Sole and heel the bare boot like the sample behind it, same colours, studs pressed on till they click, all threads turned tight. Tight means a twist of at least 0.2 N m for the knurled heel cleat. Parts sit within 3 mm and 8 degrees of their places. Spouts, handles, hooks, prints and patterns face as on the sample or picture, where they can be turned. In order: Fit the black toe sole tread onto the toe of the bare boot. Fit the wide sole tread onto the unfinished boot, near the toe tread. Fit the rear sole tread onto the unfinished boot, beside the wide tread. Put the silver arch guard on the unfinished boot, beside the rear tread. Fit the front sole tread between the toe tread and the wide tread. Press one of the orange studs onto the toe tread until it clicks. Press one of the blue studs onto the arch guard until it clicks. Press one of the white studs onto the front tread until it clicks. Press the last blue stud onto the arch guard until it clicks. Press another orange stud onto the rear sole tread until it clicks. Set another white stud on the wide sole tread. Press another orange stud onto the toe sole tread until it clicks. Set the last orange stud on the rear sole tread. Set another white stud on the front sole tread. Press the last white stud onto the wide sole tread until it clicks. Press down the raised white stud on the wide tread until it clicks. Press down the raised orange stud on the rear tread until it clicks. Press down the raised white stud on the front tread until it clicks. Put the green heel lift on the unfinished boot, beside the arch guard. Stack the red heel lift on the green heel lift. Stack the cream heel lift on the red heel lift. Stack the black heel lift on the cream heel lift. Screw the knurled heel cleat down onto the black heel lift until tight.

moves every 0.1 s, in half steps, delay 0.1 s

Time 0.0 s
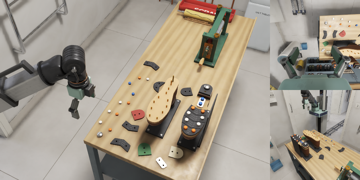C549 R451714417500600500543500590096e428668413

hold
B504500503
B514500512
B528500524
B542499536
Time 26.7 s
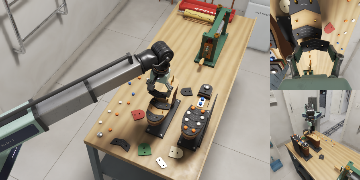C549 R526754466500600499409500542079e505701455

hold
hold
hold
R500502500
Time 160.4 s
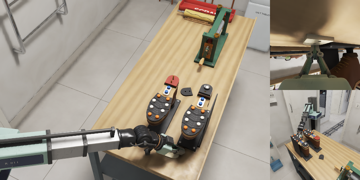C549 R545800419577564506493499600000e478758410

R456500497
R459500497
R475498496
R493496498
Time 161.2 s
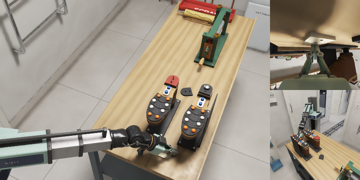C549 R539799419576564506493500600000e472758409

hold
R499492501500490503540
R497484503498478507540
R494480503497460514540
R491480503495446518540
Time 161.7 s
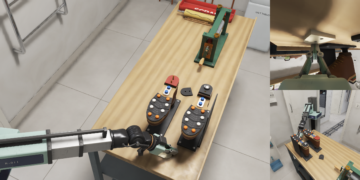C549 R539798419574566510487500599013e473755406

R489484505492434521540
R486486505491424522524
R484488507489420521500
R486490505487418521500
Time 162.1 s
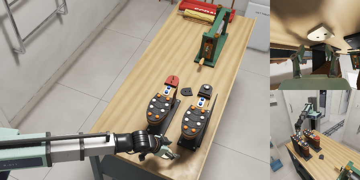C549 R537795419558575531453500588069e481749397

R484492504484418518500
R483494502481418518500
R483494499478418515500
R483496499477420513500
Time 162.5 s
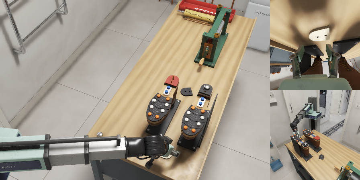C549 R535794420536582544423500564069e489745392

R486496500476420512500
R485498498473420509500
R486500497473420506500
R485500498473420503500
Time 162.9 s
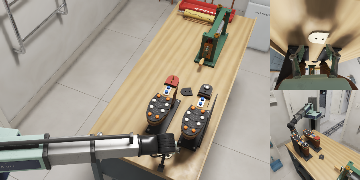C549 R532794420508591541402500519069e504740394

R486498497475420499500
R487498498475420496500
R489498497475420493500
R490500498475420491500
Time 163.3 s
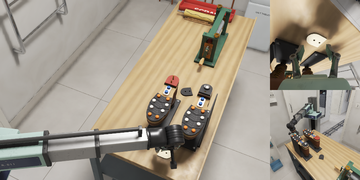C549 R530794419494595530402500480069e508738399

R490500498475420488500
R490502498478420485500
R491500503479422484500
R494502505482424481500
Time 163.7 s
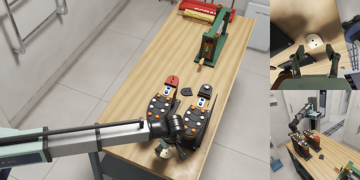C549 R528794419491599511424500435069e508736409

R497504506485434481500
R498508507489446485500
R500508503493466490500
hold
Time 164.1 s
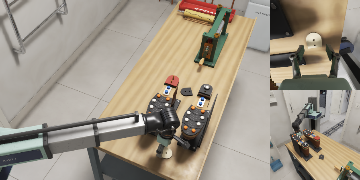C549 R527794420498600502449500414069e504736413

hold
hold
hold
R500516503
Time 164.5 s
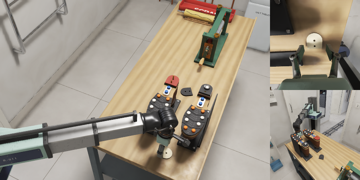C549 R527795420500600500456500410069e503737414

R501532504500498500500
R501540504
R501534501
R500520500
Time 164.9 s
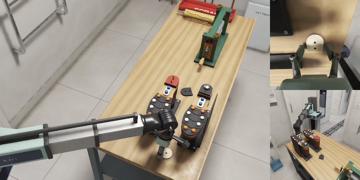C549 R528799420500600500456500410069e503740414

R500510500
hold
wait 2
R500500500500500500460
R500500500500500500460
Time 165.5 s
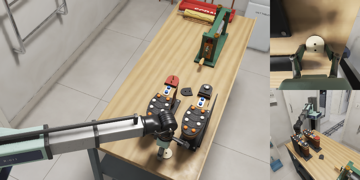C549 R528801420500600500456500410069e504742414

R500500500500500500460
hold
R500500500500500500460
R500500500500500500490
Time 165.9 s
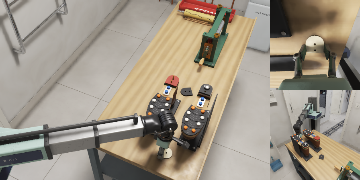C549 R528801420500600500456500410054e503742414

R500486500500502500490
R500462497500508500490
R499432493500520500500
R499406487501538501500
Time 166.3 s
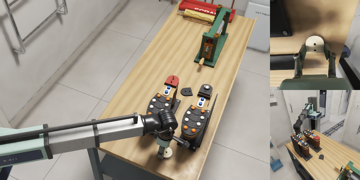C549 R528797420500600500453500412054e503738414

R499392487503558503500
R499390487503572503500
R502398490503582503500
R504406496501584501500
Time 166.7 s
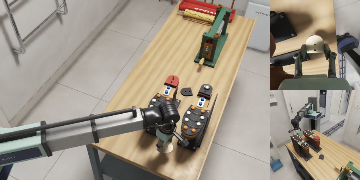C549 R527781418499600501429500429054e504727412

R506416503501586501500
R507424510501586501500
R507430516501588501500
R509436519501588501500
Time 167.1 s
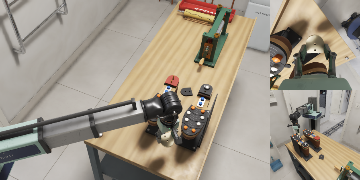C549 R528767419499600503403500475054e505712412

R509438524500588500500
R510444529500588500500
R512448533500588500500
R512454536500588500500
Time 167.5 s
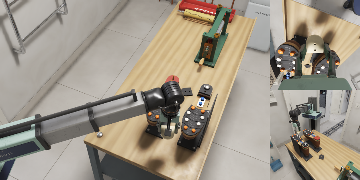C549 R530757423501600503403500524054e506704416

R511458539500586500500
R510462540500586500500
R510464543500586500500
R510470546500588500500
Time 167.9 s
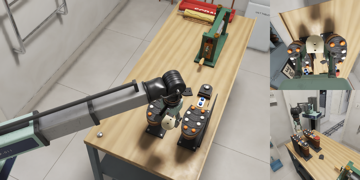C549 R532751429502600502425500566054e507698422

R510474548500588500500
R510476548500588500500
R510478551501588501500
R508480553501588501500
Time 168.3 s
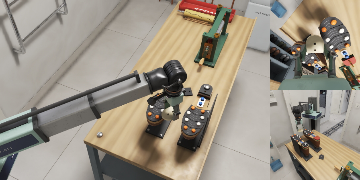C549 R533747437502600501464500593054e509695429

R508484555501588501500
R508486555500586500500
R508488558500586500500
R508490558500586500500
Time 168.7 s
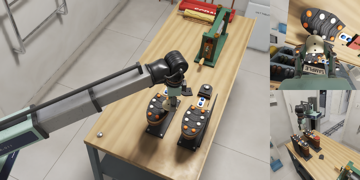C549 R535744446502600500512500599054e511692438

R508492558501588501500
R508494561501588501500
R508496561501588501500
R506496562500588500500
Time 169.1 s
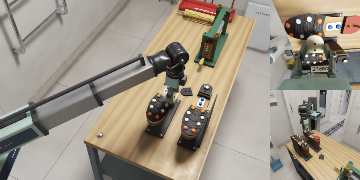C549 R536743456501600499557500582054e513691447

R505498564500588500500
R506498565500588500500
R506500565503588500500
R505502567503588500500
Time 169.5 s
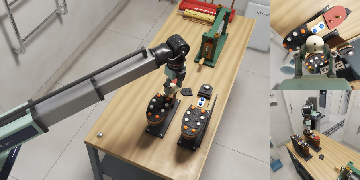C549 R537743465501600498586500552054e514691454

R505504567503588500500
R505504567503586500500
R505506569503586500500
R505508569501586499500
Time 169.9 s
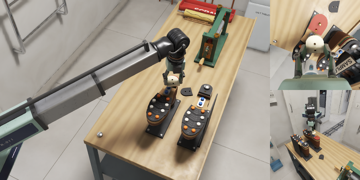C549 R538743475500600500600500506054e516691463

R505514564500578500500
R504518554500566500500
R504520537501546501500
R502516520
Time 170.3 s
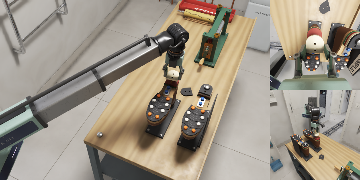C549 R539745485500600499594500465054e517693473

R500512508
R500506503500504500500
hold
hold
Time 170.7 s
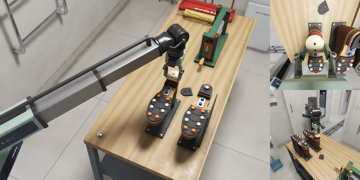C549 R539747487500600500591500457054e518695475

R500500500
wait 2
R499502499
R497504497
R497508497
R499512499
R500514500
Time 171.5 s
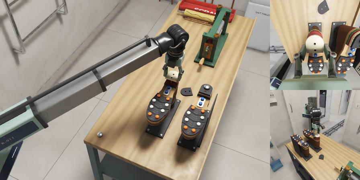C549 R539748487500600500591500458054e517695475

R500518500
R500522500
R501502501500500500500
hold
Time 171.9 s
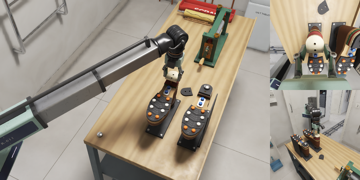C549 R539748487501600501590500457054e517696474

hold
hold
hold
hold
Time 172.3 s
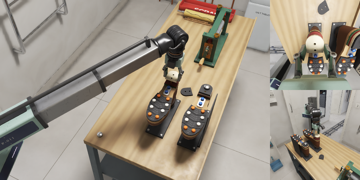C549 R539748487500600501591500457054e517696474

R500494500
R499490499
hold
hold
hold
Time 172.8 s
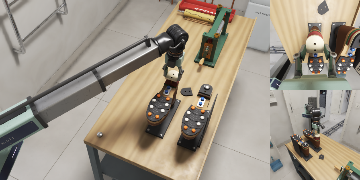C549 R539747487501600501591500457054e517695474

hold
R500500500499502501500
R501502501
R501506501
R501512501499502501500
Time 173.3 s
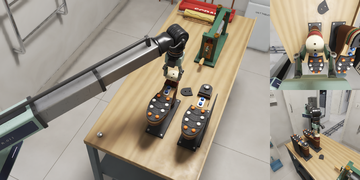C549 R539747487500600500590500457054e517695474

R500514500
R500514500
R500514500
R500514500
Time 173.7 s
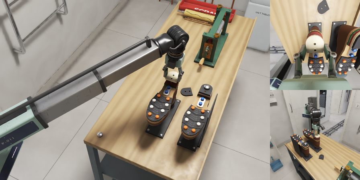C549 R539750487499600500590500456054e518697475

R500516500
R500516500
R500516500
R500516500
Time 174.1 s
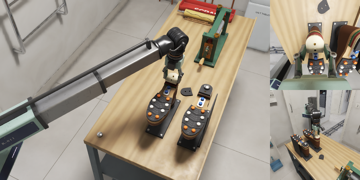C549 R539752487499600500590500456054e518699475

R500516500
R500514500
R500510500
hold
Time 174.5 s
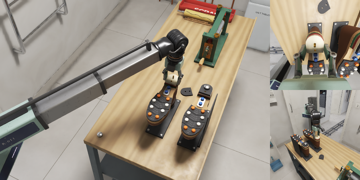C549 R539754487500600500590500456054e518701475

hold
R500504500500500500519
hold
hold
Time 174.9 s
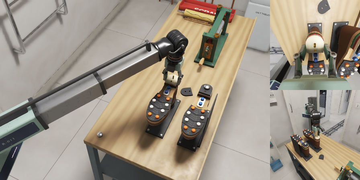C549 R539755487500600500590500456058e518701475

hold
R500496500
R500484500
R501474504500498500500
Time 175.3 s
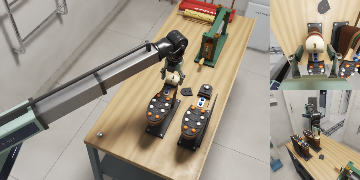C549 R539754487500600500590500456073e518701475

R509472522499494499500
R518482543497488500500
R530508568496478501500
R540536581496470501500
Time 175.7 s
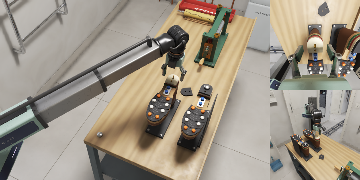C549 R540751491500600499591500460073e519698477

R552574580494460503500
R563604570493456501500
R572626556493452501500
R573638546493454501500
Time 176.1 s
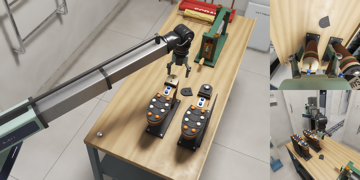C549 R549762503499600495598500480073e527706491

R574642538494456500500
R567638531494462500500
R550622522496472498500
R532596514499482499500
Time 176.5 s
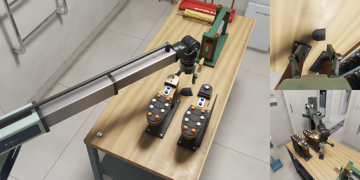C549 R560785509500600492600500504073e538726499

R517558506
R507530502500496500500
hold
R500502500
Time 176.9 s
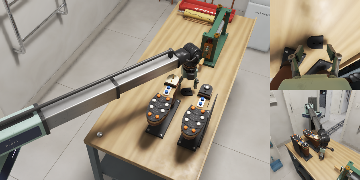C549 R563795510501600491600500510073e542737502

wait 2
R500510500
R499528501
R499538501
R499538501
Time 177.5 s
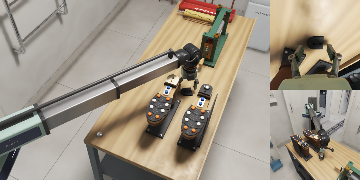C549 R563797510501600491600500510073e542740502

R500526500
hold
hold
hold
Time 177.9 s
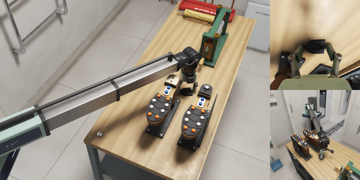C549 R563801510501600491600500510073e542743502

R500500500500500500460
R500500500500500500460
R500500500500500500460
R500500500500500500460
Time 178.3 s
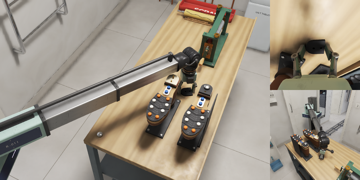C549 R563801510501600491600500510058e542743502

R500500500500500500490
R499488499500496500490
R499466499500490500490
R497444497500474500500
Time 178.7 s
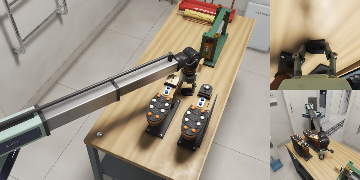C549 R563800510501600491599500511058e541742502

R496428496500454500500
R496426493500436500500
R496426493500424500500
R495428491500420500500
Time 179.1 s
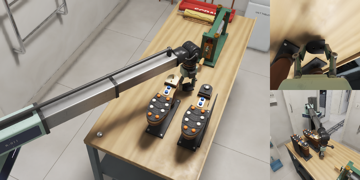C549 R563790509503600492594500535058e540734501

R493434493500416500500
R493436493500416500500
R493438493500414500500
R492442491500414500500
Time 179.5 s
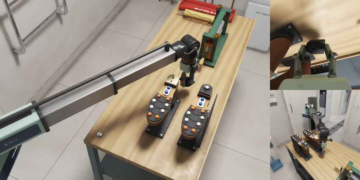C549 R562779508506600494568500573058e537724498

R492446491500414500500
R492446491500414500500
R492448491500414500500
R490450490500414500500
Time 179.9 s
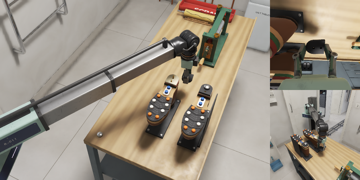C549 R560769507508600498521500598058e534714494

R490450490500414500500
R489452488499414501500
R489456488499414501500
R488458490499414501500
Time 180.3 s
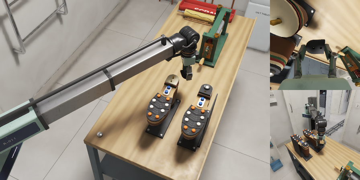C549 R558761505508600502474500597058e533707491

R489458488500414500500
R488458487500414500500
R488462487500414500500
R485464487500416500500
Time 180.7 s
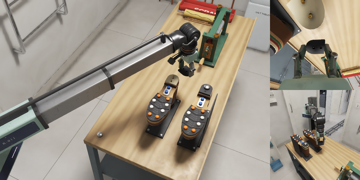C549 R557755503506600505433500574058e532701487

R484466485500416500500
R484466485500414500500
R482470484500414500500
R481474482500414500500
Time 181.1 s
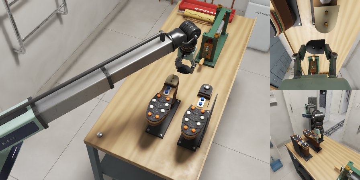C549 R554749501503600508406500535058e531696484

R479476481500414500500
R478478479500414500500
R475480479500414500500
R474484478500414500500
